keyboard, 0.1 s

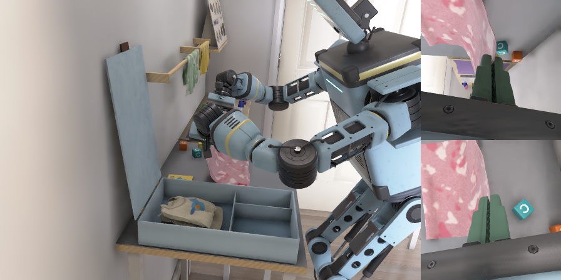R 38 502 1389, -21 73 -65, -98 -15 14, 2. L 5 509 1178, -1 74 68, -98 -15 15, 2. Base. Camera 648, 1 38 92, 100 -4 0

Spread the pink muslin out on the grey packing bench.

R> a5 f1 w1 x2 L> a4 f1 x2
